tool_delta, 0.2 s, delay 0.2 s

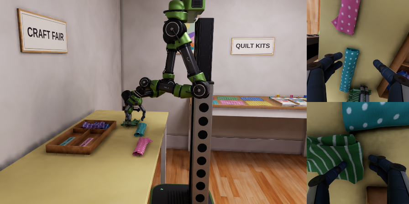R -181 507 1842, -3 100 8, -6 7 -100, 51, tips 0 -35 145, 12 33 147, -12 34 146. L -115 399 1584, 0 100 0, -100 0 -7, 73, tips 0 46 146, 12 -44 146, -12 -44 146. Base. Camera 1326, 0 18 98, 100 -1 0

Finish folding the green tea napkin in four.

R500495503501500500488t500508500i500495500m500493500 L500500500500500500501t500500500i500500500m500500500
